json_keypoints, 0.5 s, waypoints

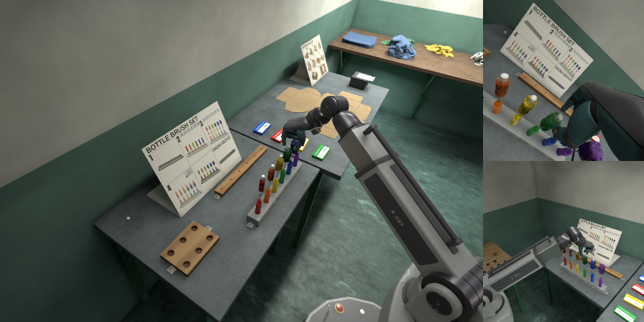R 637 -212 240, -1 0 -100, 100 2 -1, 11, tips 15 27 122, 15 72 123, 7 34 81, -8 30 73, -18 31 65. Base. Camera 353 583 874, 39 -64 -66, -82 -57 6
{"arm": {"points": [637.3, -211.8, 360.1, 620.9, -212.3, 240.2, 652.2, -211.6, 240.0], "thumb": [15.1, 26.6, 121.7], "index": [14.9, 72.0, 122.7], "middle": [6.8, 33.7, 80.5], "ring": [-8.3, 30.4, 73.5], "little": [-17.6, 30.8, 65.1]}, "base": [0.0, 0.0, 0.000]}

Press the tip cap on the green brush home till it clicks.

{"arm": {"points": [640.1, -215.7, 379.9, 623.7, -216.3, 260.0, 655.2, -215.6, 259.8], "thumb": [15.2, 26.6, 121.8], "index": [15.7, 70.3, 122.5], "middle": [5.8, 35.6, 86.1], "ring": [-8.3, 31.4, 77.7], "little": [-18.0, 32.0, 70.2]}, "base": [-0.2, 0.4, 0.000]}
